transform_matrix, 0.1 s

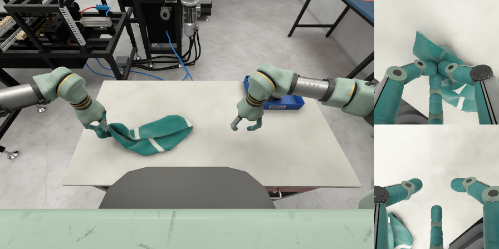R 449 -224 951, 0 0 -100, -100 0 0, 46, tips 0 -31 146, 27 16 146, -26 15 146. L 440 345 946, 1 0 -100, 100 -8 1, 1, tips 0 11 143, 7 -4 143, -5 -5 142. Base. Head 0 57. Camera 96 1 1506, 54 0 -84, 0 -100 0
right matrix: 0.004 -1.000 0.004 0.449 -1.000 -0.004 -0.004 -0.224 0.004 -0.004 -1.000 0.951; gripper: 0.046; thumb: 0.000 -0.031 0.146; index: 0.027 0.016 0.146; middle: -0.026 0.015 0.146
left matrix: 0.078 0.997 0.008 0.440 0.997 -0.078 -0.004 0.345 -0.003 0.008 -1.000 0.946; gripper: 0.001; thumb: 0.000 0.011 0.143; index: 0.007 -0.004 0.143; middle: -0.005 -0.005 0.142
base: 0.000 0.000 0.000
head: 0.000 1.000

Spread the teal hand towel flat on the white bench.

right matrix: 0.004 -1.000 0.004 0.450 -1.000 -0.004 -0.003 -0.215 0.003 -0.004 -1.000 0.949; thumb: 0.000 -0.030 0.146; middle: -0.027 0.015 0.146
left matrix: 0.078 0.997 -0.002 0.438 0.997 -0.078 -0.004 0.360 -0.004 -0.002 -1.000 0.925; gripper: 0.013; thumb: 0.000 -0.008 0.131; index: -0.015 0.009 0.124; middle: 0.016 0.009 0.124
